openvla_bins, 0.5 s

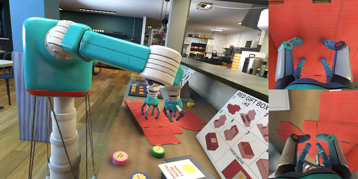R 198 144 840, 13 82 55, -87 -17 47, 24, tips 0 -19 122, 18 0 122, 0 18 122, -18 0 122. L 96 158 1017, -10 96 26, 50 -18 85, 71, tips 0 41 123, 42 0 123, 0 -43 123, -42 0 123. Base. Camera 1180, 10 -96 -26

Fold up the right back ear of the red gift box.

157 174 128 127 128 127 61 128 128 128 128 128 128 128 128 128 128 128 128 128 128 128 128 128 128 114 128 128 128 127 128 128 128 129 128 128 128 128 128 128 128
